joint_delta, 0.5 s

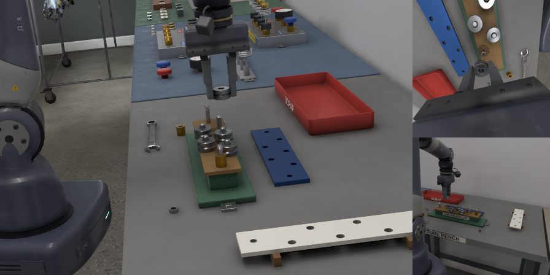R joints -23 15 92 0 73 -82, 409 147 115, 1 0 -100, -96 -27 -1, 31. Torso joints 399. Base. Camera 620 -1034 454, -19 92 -34, 98 17 -9

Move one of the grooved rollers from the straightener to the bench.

R399627378500495600469
